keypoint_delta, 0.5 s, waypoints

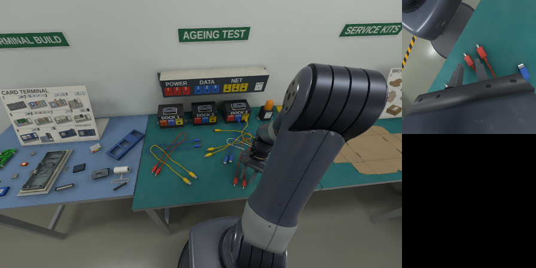R 198 614 311, -20 94 -29, -83 0 56, 29. Base. Head -6 47. Camera 654, 0 73 68, 100 0 0

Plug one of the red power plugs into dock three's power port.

R496525496502500501502500501
